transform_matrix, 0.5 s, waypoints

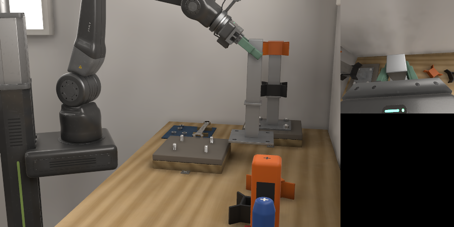R 542 -396 321, 69 -36 -63, -46 -89 0, 40. Camera -20 -1540 438, 25 94 -23, 97 -26 -1
matrix: 0.555 -0.464 0.691 0.542 -0.294 -0.886 -0.358 -0.396 0.778 -0.004 -0.628 0.321; gripper: 0.040

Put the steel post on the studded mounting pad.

matrix: 0.537 -0.491 0.686 0.379 -0.303 -0.871 -0.386 -0.337 0.787 -0.001 -0.616 0.360; gripper: 0.000
